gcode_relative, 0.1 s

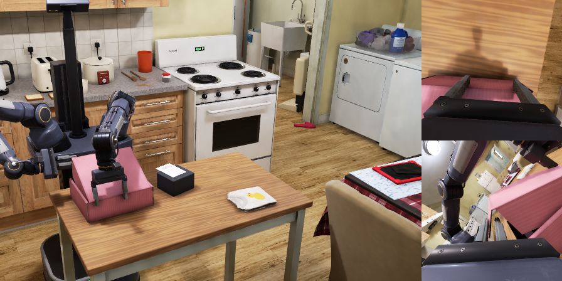R 441 -133 160, 2 100 -4, 68 -4 -73, 13. L 676 -61 82, 21 0 -98, 2 -100 1, 99. Base. Camera 2121 -494 943, -79 47 -38, 50 87 3

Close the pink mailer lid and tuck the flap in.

T1 G91 G1 X0.5 Y-0.6 Z-0.3 A-0.9 B-0.1 C-0.6 S12.8
T2 G91 G1 X-0.1 Y-0.2 Z-0.5 A0.0 B0.0 C0.0 S98.8
